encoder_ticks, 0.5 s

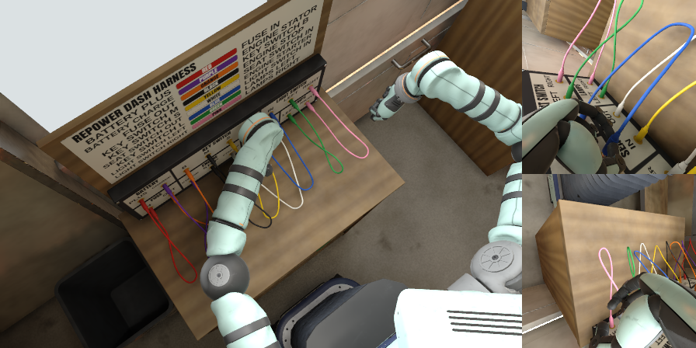R joints 45 74 -14 105 119 -105 -54, 521 -364 164, 57 -31 -76, -22 84 -50, 10, tips 14 23 90, 15 56 92, 6 36 62. L joints 96 14 -66 51 94 -76 -17, 640 -74 118, 40 32 -86, -11 95 30, 1, tips 15 -29 90, 19 -46 92, 6 -38 53. Torso joints 207. Base. Camera 302 155 1075, 25 -18 -95, -59 -81 0
2557,2891,1887,3244,3405,849,1439,10,14,23,90,15,56,92,6,36,62,3145,2212,1298,2633,3119,1185,1859,1,15,-29,90,19,-46,92,6,-38,53,207,0,0,2048

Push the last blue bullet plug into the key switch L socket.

2557,2891,1887,3243,3405,849,1439,11,15,23,90,15,56,92,6,36,62,3149,2202,1298,2609,3109,1195,1855,0,16,-36,87,18,-38,87,6,-38,52,207,0,0,2048
